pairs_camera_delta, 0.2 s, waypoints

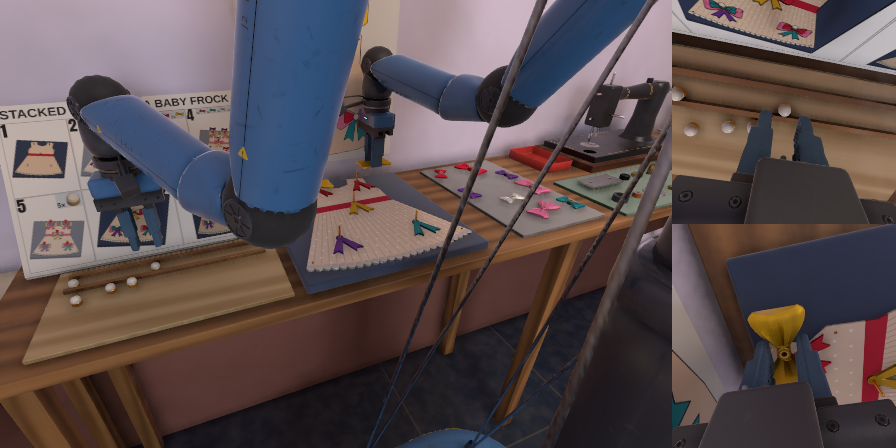R 95 -163 920, 0 87 50, 36 47 -81, 24. L -324 26 616, 1 86 50, 93 -19 30, 24. Base. Camera 389, -1 -87 -50

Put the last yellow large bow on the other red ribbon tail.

R: position x=-8 y=+3 z=-3 grip=-24 | L: position x=+0 y=+0 z=+0 | base forward=+0 left=+0 turn_left=+0.0
